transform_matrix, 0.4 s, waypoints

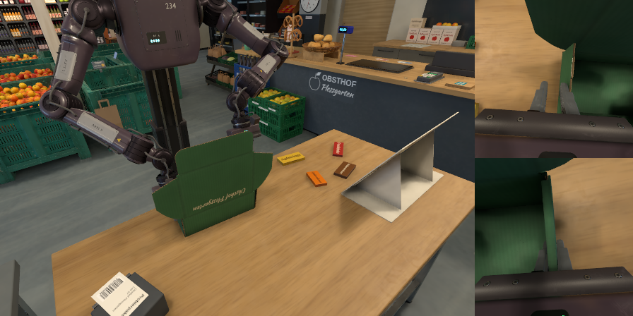R 457 -158 808, 34 -2 -94, -2 -100 1, 9. L 465 131 941, 34 -1 -94, -3 -100 0, 20. Base. Camera 1125 -273 1427, -75 40 -53, 50 86 -5
right matrix: 0.942 -0.025 0.336 0.457 -0.019 -1.000 -0.022 -0.158 0.336 0.014 -0.942 0.808; gripper: 0.009
left matrix: 0.938 -0.026 0.345 0.465 -0.023 -1.000 -0.012 0.131 0.345 0.003 -0.939 0.941; gripper: 0.020
base: 0.000 0.000 0.000

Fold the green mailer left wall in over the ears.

right matrix: 0.940 -0.026 0.340 0.456 -0.011 -0.999 -0.049 -0.157 0.341 0.042 -0.939 0.805; gripper: 0.000
left matrix: 0.939 -0.026 0.344 0.465 -0.023 -1.000 -0.012 0.123 0.344 0.003 -0.939 0.933; gripper: 0.056
